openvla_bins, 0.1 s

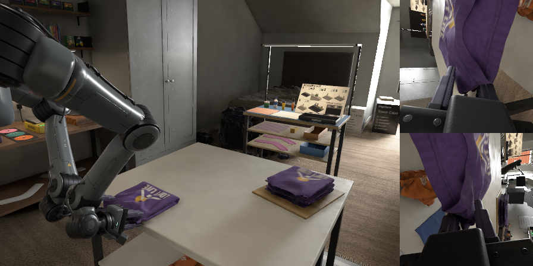R -214 292 957, 55 15 82, 23 -97 3, 27. L -340 265 1046, 55 15 82, -23 97 -2, 36. Base. Camera 577, 1 -96 -29

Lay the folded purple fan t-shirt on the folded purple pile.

127 130 127 128 128 128 60 128 130 128 128 128 128 71 128 128 128
